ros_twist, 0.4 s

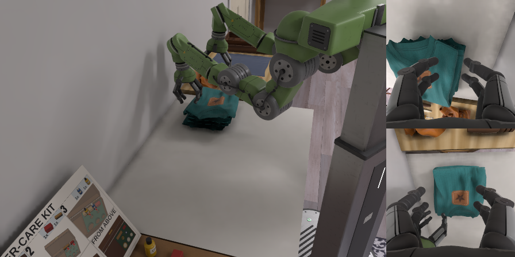R 623 98 205, 6 9 -99, -78 -62 -11, 98, tips 18 -57 147, 18 57 147, -18 57 146, -18 -57 147. L 590 264 125, -10 -9 -99, 78 62 -13, 48, tips 18 33 147, 18 -31 147, -18 -32 147, -18 31 147. Base. Camera -579 984 916, 70 -43 -57, -56 -83 -5

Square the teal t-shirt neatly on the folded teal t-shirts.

right_twist: {linear: {x: 0.001, y: 0.000, z: 0.000}, angular: {x: 0.00, y: 0.00, z: 0.00}}
right_gripper: {position: 0.098}
right_thumb: {thumb_x: 0.000, thumb_y: 0.000, thumb_z: 0.000}
right_index: {index_x: 0.000, index_y: 0.000, index_z: 0.000}
right_middle: {middle_x: 0.000, middle_y: 0.000, middle_z: 0.000}
right_ring: {ring_x: 0.000, ring_y: 0.000, ring_z: 0.000}
left_twist: {linear: {x: 0.013, y: 0.003, z: -0.050}, angular: {x: -0.04, y: 0.06, z: 0.00}}
left_gripper: {position: 0.050}
left_thumb: {thumb_x: 0.000, thumb_y: 0.000, thumb_z: 0.000}
left_index: {index_x: 0.000, index_y: 0.000, index_z: 0.000}
left_middle: {middle_x: 0.000, middle_y: 0.000, middle_z: 0.000}
left_ring: {ring_x: 0.000, ring_y: 0.000, ring_z: 0.000}
cmd_vel: {linear: {x: 0.000, y: 0.000}, angular: {z: 0.000}}
